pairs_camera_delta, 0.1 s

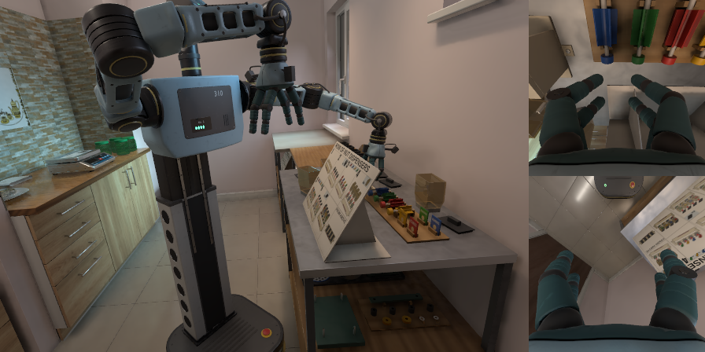R 32 -124 656, 8 95 30, 68 -28 68, 112, tips 19 -66 131, 19 66 131, -19 66 131, -19 -66 131. L 428 -4 1128, -10 95 30, 2 31 -95, 36, tips 19 26 131, 19 -26 131, -19 -26 131, -19 26 131. Base. Camera 494, -9 -95 -30

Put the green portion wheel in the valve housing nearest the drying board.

R: position x=+0 y=+0 z=+0 index index_x=+0 index_y=+0 index_z=+0 middle middle_x=+0 middle_y=+0 middle_z=+0 ring ring_x=+0 ring_y=+0 ring_z=+0 | L: position x=-2 y=+37 z=-26 rotation rx=+0.1 ry=-1.1 rz=+3.6 grip=+2 thumb thumb_x=+0 thumb_y=+1 thumb_z=+0 index index_x=+0 index_y=-2 index_z=+0 middle middle_x=+0 middle_y=-2 middle_z=+0 ring ring_x=+0 ring_y=+2 ring_z=+0 | base forward=+0 left=+0 turn_left=+0.0
